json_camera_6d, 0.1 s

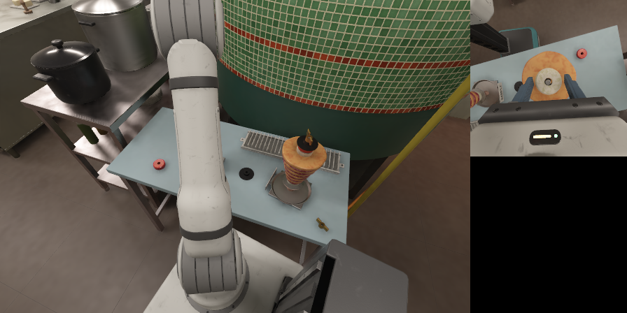R -136 -149 777, -19 84 51, -86 -39 31, 63. Base. Head -61 50. Camera 1587, 0 -64 -77
{"arm": {"position": [-0.136, -0.149, 0.777], "rotation": [-0.463, 0.378, -0.802, -0.865, -0.391, 0.315], "gripper": 0.063}, "base": [0.000, 0.000, 0.000], "head": [-1.066, 0.881]}

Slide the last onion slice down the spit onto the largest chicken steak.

{"arm": {"position": [-0.136, -0.153, 0.769], "rotation": [-0.463, 0.378, -0.801, -0.865, -0.392, 0.315], "gripper": 0.063}, "base": [0.000, 0.000, -0.001], "head": [-1.064, 0.881]}
